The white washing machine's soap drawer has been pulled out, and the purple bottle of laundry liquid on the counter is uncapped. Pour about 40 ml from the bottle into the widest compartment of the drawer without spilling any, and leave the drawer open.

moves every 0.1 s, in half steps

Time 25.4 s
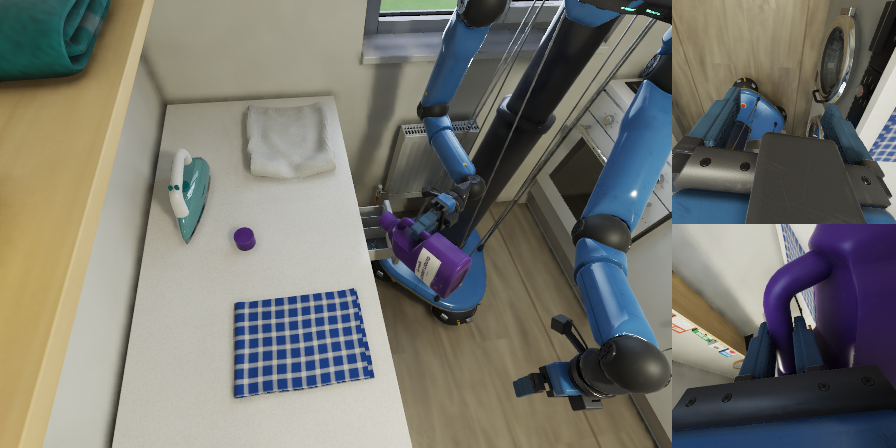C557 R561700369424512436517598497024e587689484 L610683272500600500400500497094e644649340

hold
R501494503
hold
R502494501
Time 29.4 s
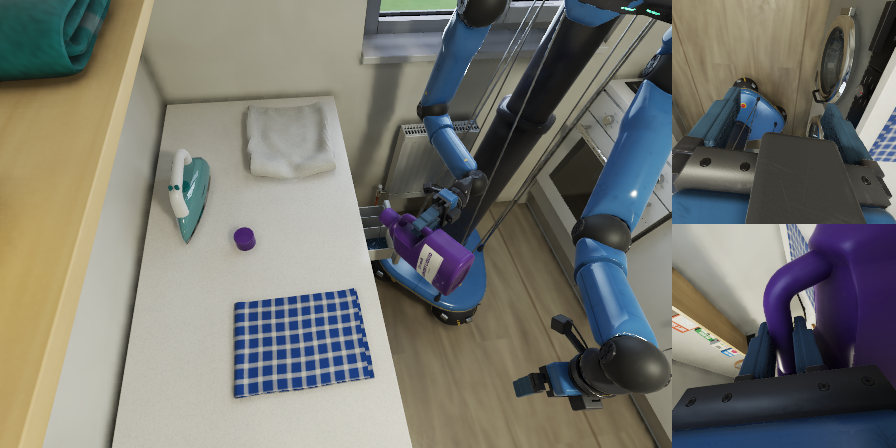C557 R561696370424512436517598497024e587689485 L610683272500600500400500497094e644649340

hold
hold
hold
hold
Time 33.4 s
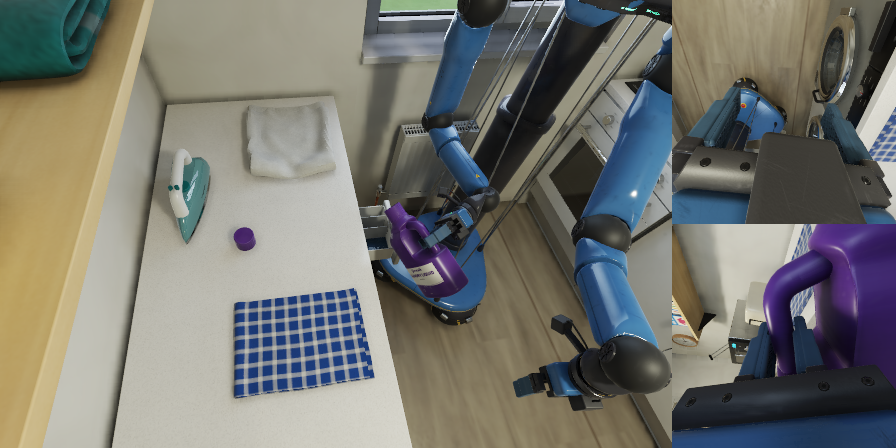C557 R568700362420511441482589542024e590690473 L610683272500600500400500497094e644649340

R504474495523500522500
R502466496524500520500
R496458498525502521500
R485442499525506521500
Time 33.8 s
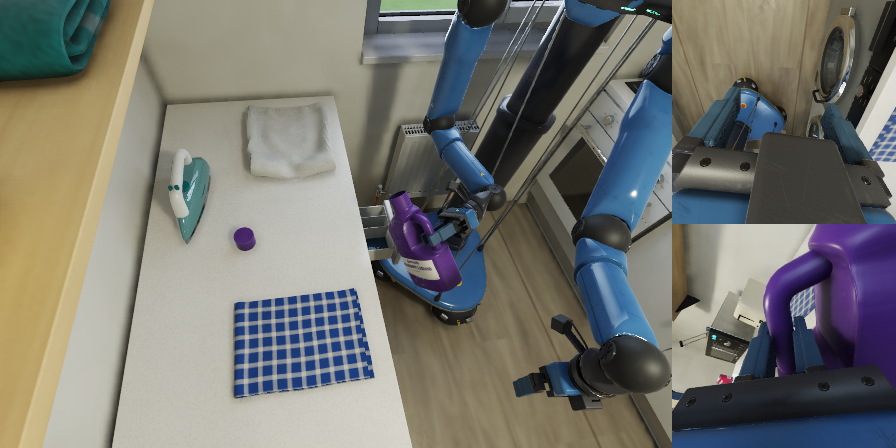C557 R567693361417510445469574560024e591690470 L610683272500600500400500497094e644649340

R476432499524508520500
R470426497524510518500
R465426499524512518500
R461428497524510518500
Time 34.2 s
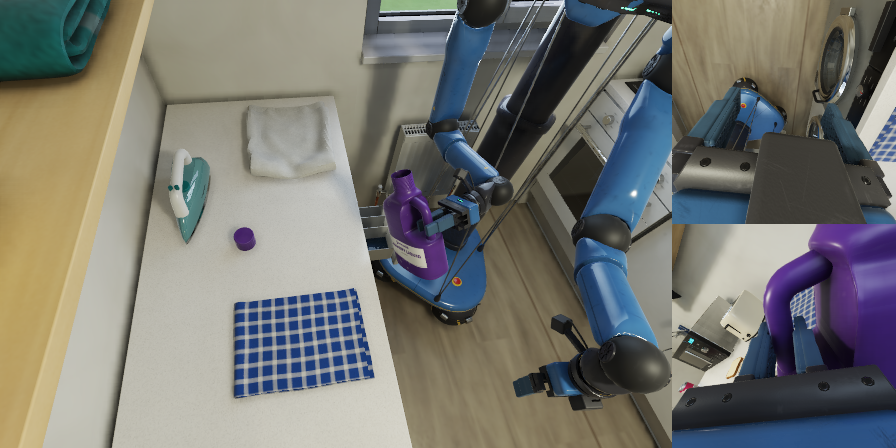C557 R560678361412508454465554577024e592689464 L610683272500600500400500497094e644649340

R453436497526512519500
R438446495526512519500
R425458495527512517500
R410476494526512515500
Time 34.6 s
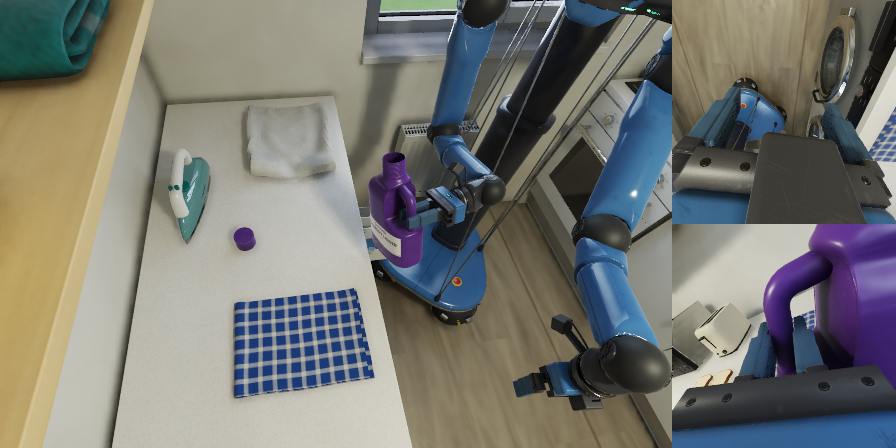C557 R547668359407505463466534588024e592688457 L610683272500600500400500497094e644649340

R400492492524512514500
R398504491523510511500
R400512492522510509500
R399516493521510508500
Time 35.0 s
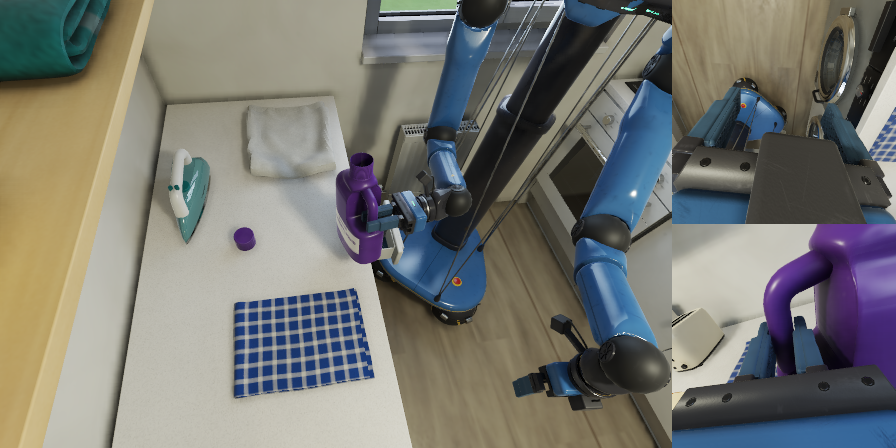C557 R521669357404501472472515595024e588687452 L610683272500600500400500497094e644649340

R401518493521508508500
R414526494517508506500
R433532497513506504500
R461534499510504503500
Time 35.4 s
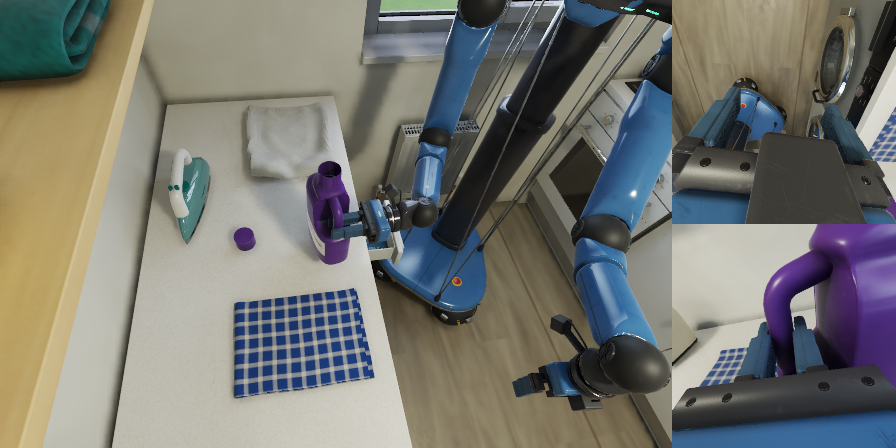C557 R503676356403500477477504597024e583686446 L610683272500600500400500497094e644649340

R486534502
R502520501504500500500
R504502502
hold
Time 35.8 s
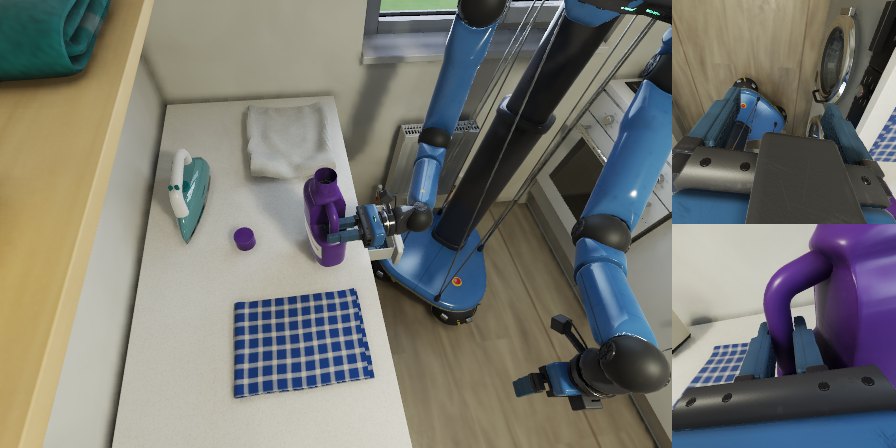C557 R502680356403501477477503597024e583685446 L610683272500600500400500497094e644649340

hold
R502496501505500503500
hold
R502496501505500503500
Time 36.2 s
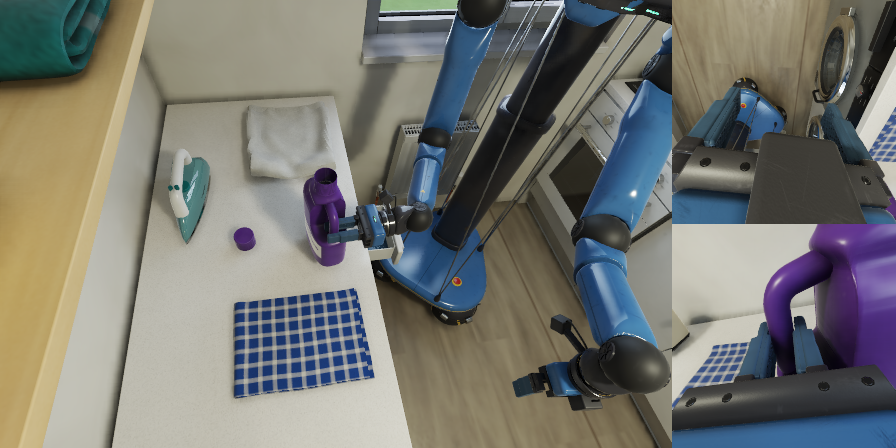C557 R502680356403501477477502597024e583685446 L610683272500600500400500497094e644649340

R502496501505500504500
R502500501505500504500
R502510501
R502518501504498502500
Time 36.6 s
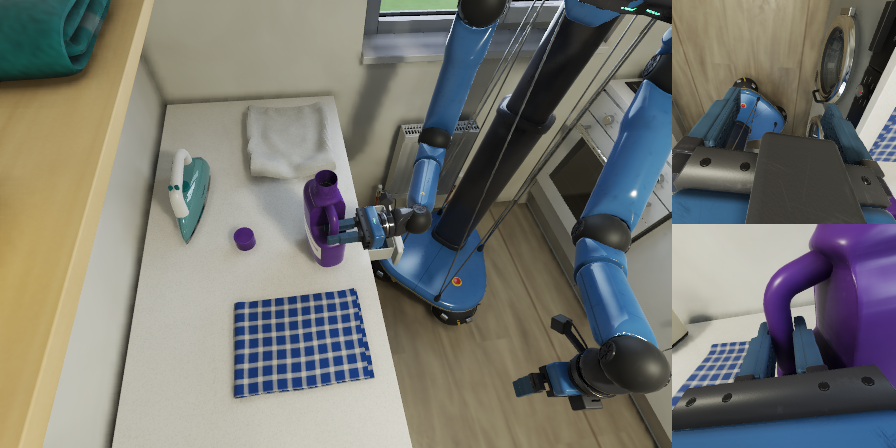C557 R502682356403500477477501597024e583685446 L610683272500600500400500497094e644649340

R504520502
R503518504505498503500
R502516501505498503500
R502510501
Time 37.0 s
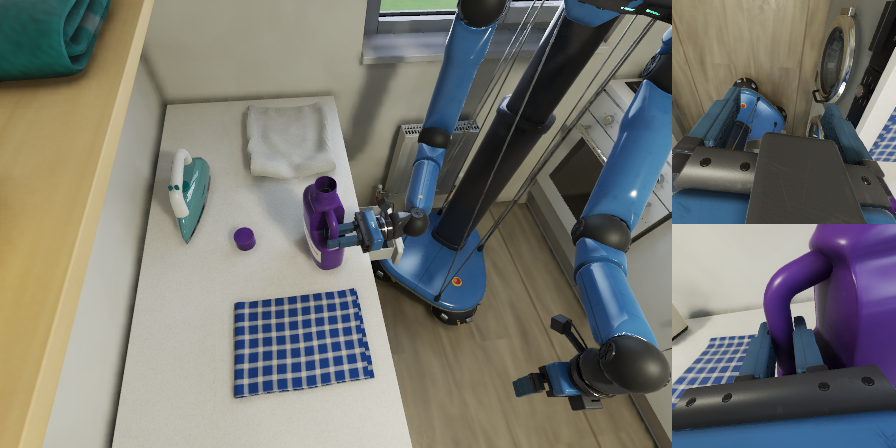C557 R502687356403500475475500597024e583686447 L610683272500600500400500497094e644649340

hold
R501498503
R501498503
hold
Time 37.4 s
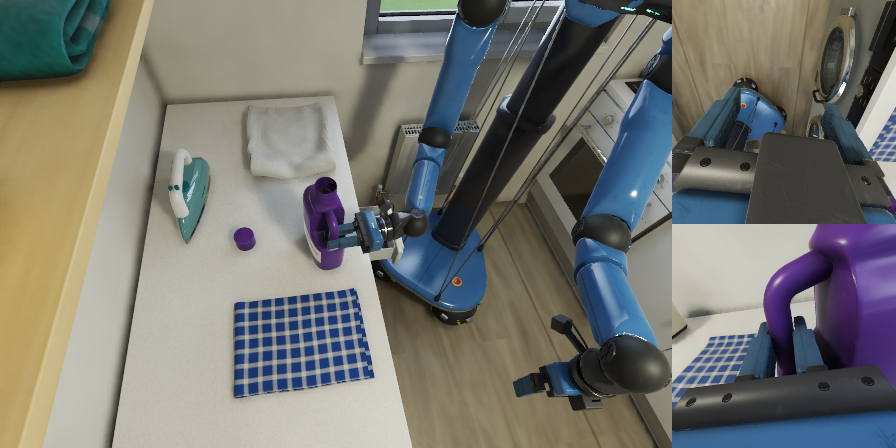C557 R502687356403500475475499597024e583686447 L610683272500600500400500497094e644649340

hold
hold
hold
hold
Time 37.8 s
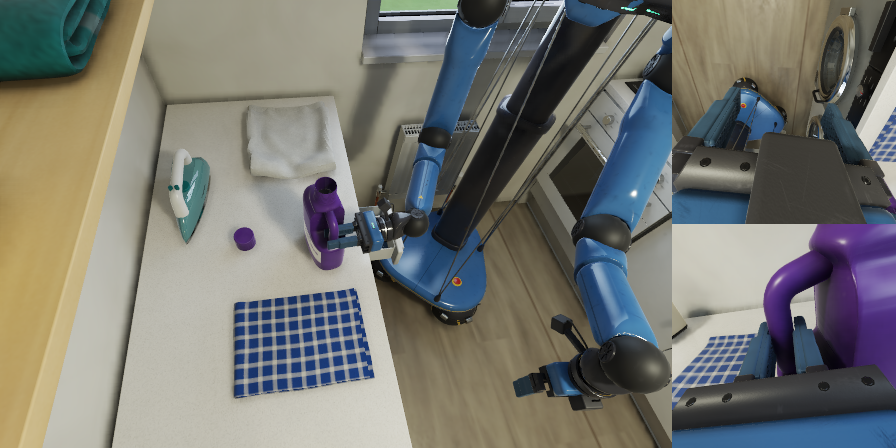C557 R502687356403500475475499597024e583686447 L610683272500600500400500497094e644649340

hold
hold
R501500503
R501506503498500499518
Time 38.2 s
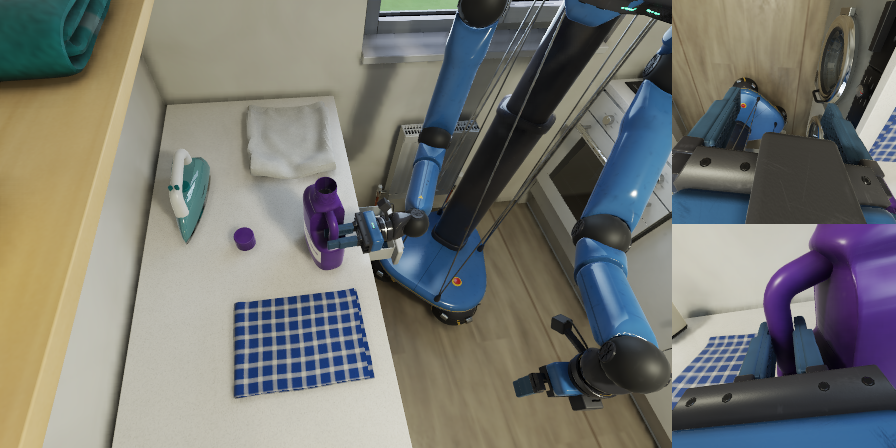C557 R502687356403500475475499597024e583686447 L610683272500600500400500497094e644649340

hold
hold
hold
hold
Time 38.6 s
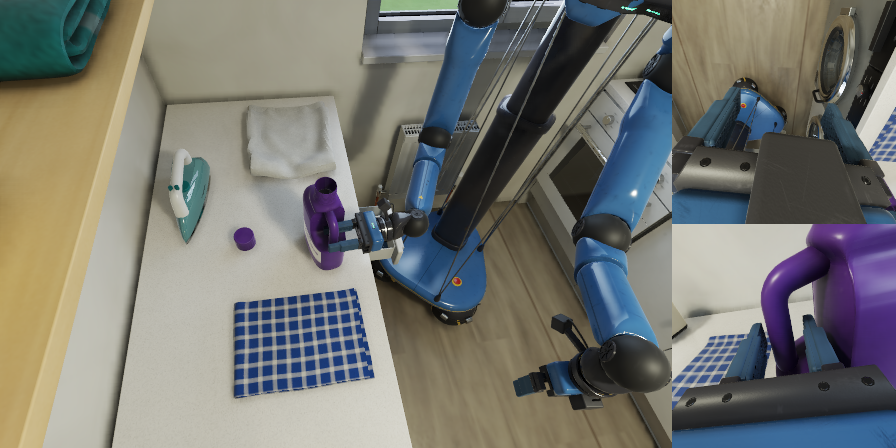C557 R502688356403500475475500597042e583686447 L610683273500600500400500497094e644649340

hold
R504500502
R520500505
R538500509
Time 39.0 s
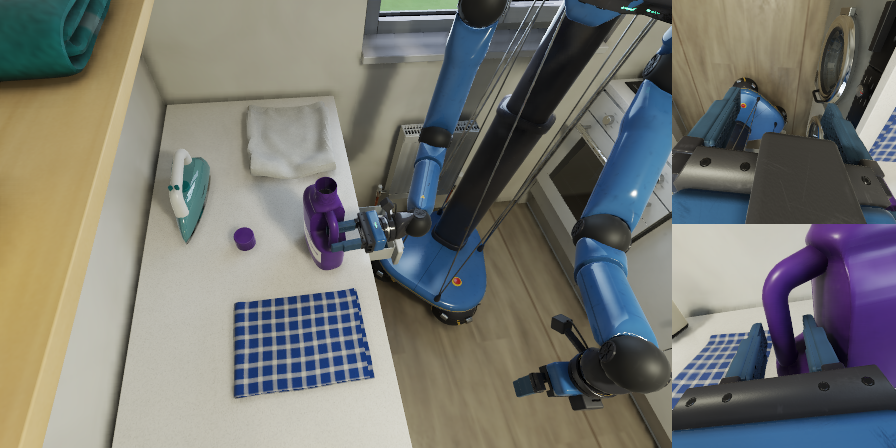C557 R504688356403500475475500597042e583686448 L610683272500600500400500497094e644649340

R558500517
R575498520500500500540
R583498522500500500540
R583498522500500500540
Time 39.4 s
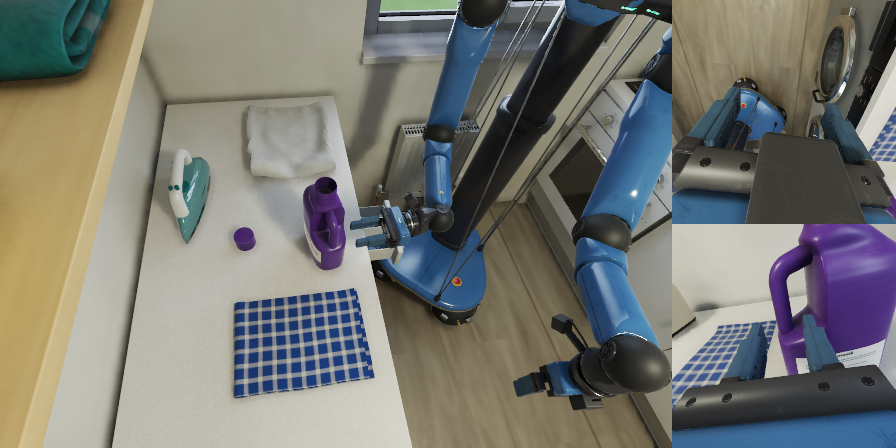C557 R522688361403500475475500597045e588688454 L610682273500600500400500497094e644649340

R571498519500500500540
R553498514499500502540
R529500509499500502528
hold
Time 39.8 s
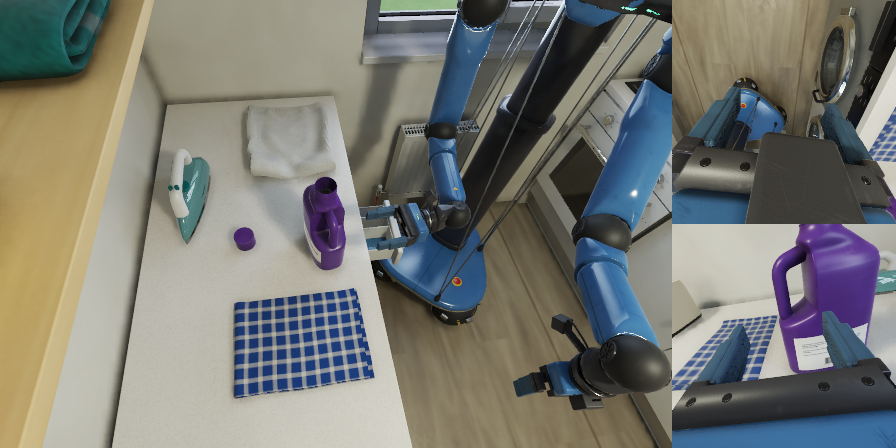C557 R531688364403500474474500597082e590689458 L610682272500600500400500497094e644649340

hold
hold
hold
hold
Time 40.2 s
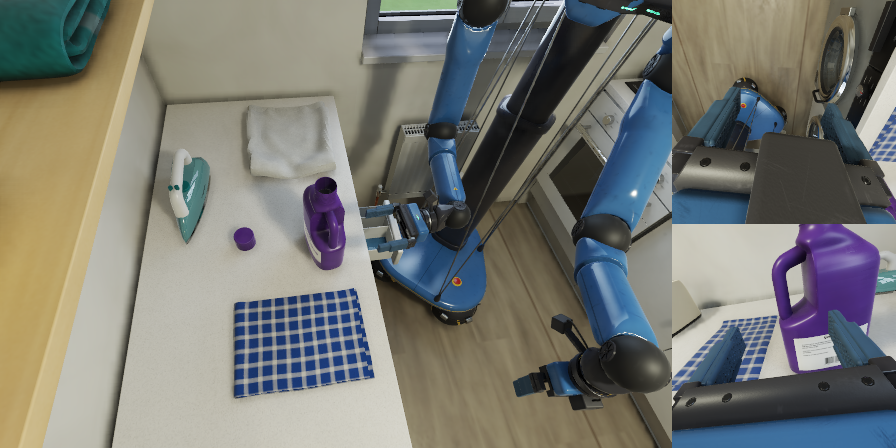C557 R531688364403500475475500597094e590689458 L610683272500600500400500497094e644649340

hold
hold
R501500498
hold
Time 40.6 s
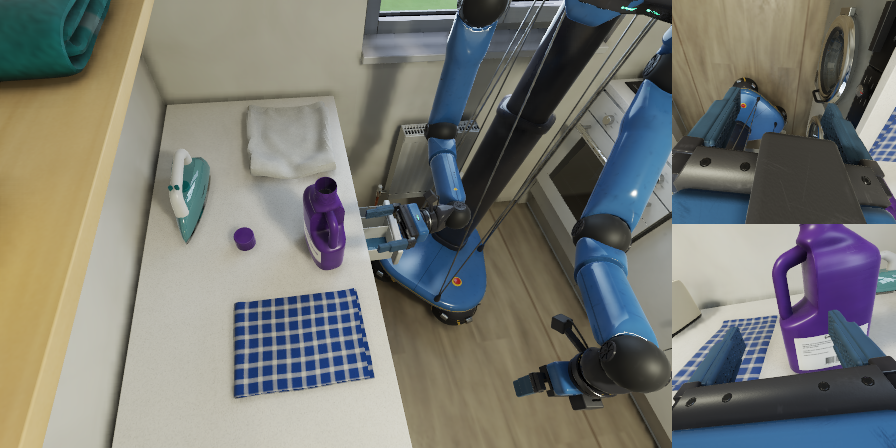C557 R531688363403500474474500597094e590689458 L610682272500600500400500497094e644649340

hold
hold
hold
hold
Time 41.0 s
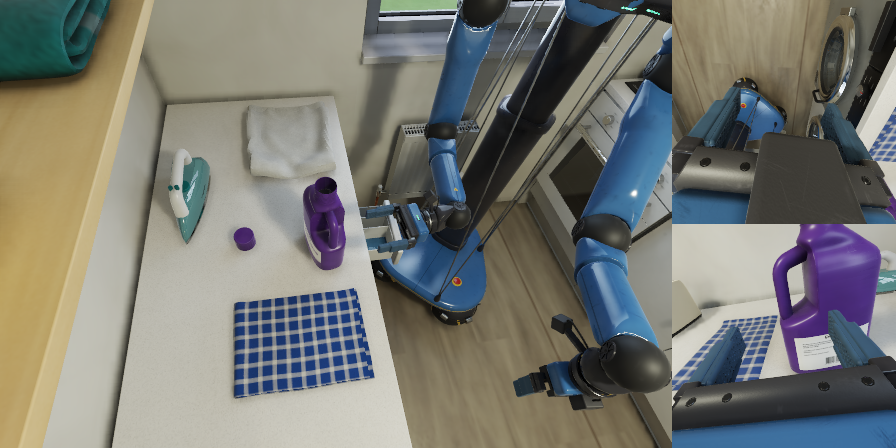C557 R531688363403500474474500597094e590689458 L610683272500600500400500497094e644649340

hold
hold
hold
hold
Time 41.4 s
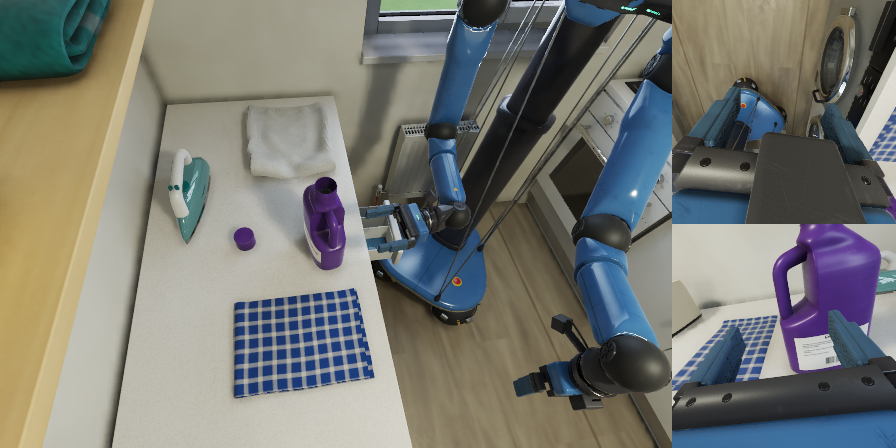C557 R531688363403500474474500597094e590689458 L610683272500600500400500497094e644649340

hold
hold
hold
hold
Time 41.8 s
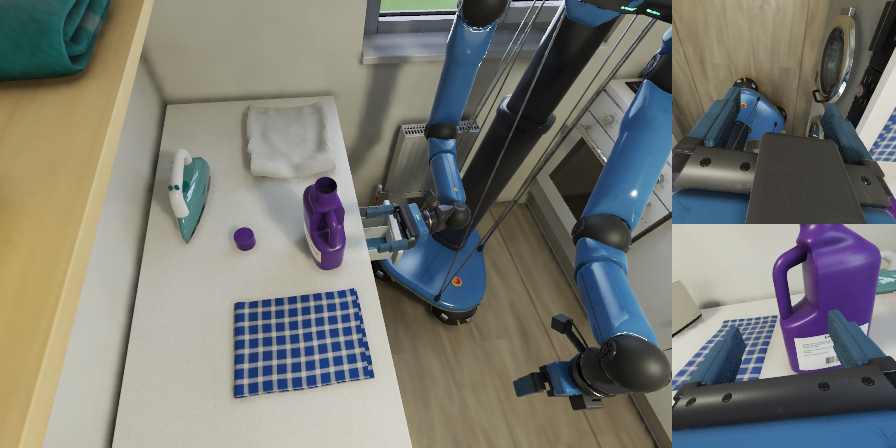C557 R531688363403500474474500597094e590689458 L610682272500600500400500497094e644649340

hold
hold
hold
hold
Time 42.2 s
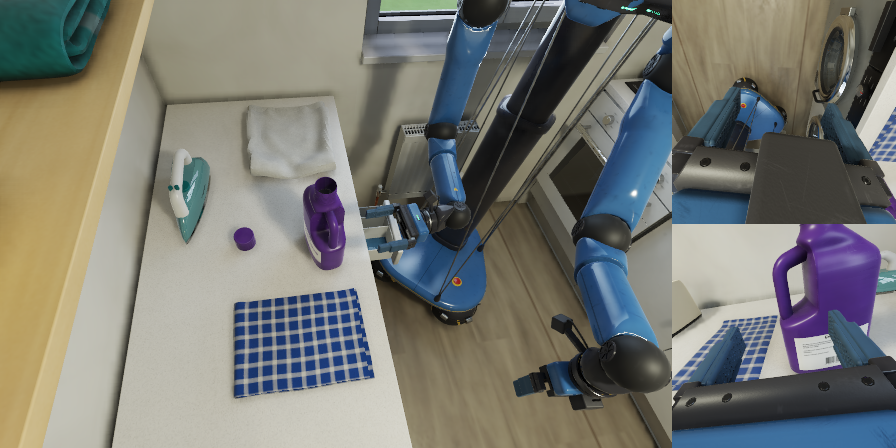C557 R531688363403500474474500597094e590689458 L610682272500600500400500497094e644649340

done
